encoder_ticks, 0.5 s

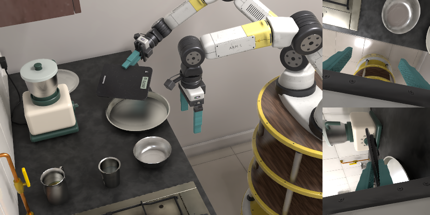R joints 51 46 21 83 71 49 -46, 770 -399 124, 80 51 -30, -16 -31 -94, 14. L joints -9 31 0 70 -9 80 10, 664 113 218, 0 0 -100, 0 -100 0, 110. Camera 1057 1128 1160, -21 -74 -63, -95 30 -3
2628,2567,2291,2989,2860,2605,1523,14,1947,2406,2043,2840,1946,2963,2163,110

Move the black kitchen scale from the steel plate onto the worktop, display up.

2695,2522,2345,3102,3124,2438,1343,0,1947,2406,2043,2840,1946,2962,2163,110
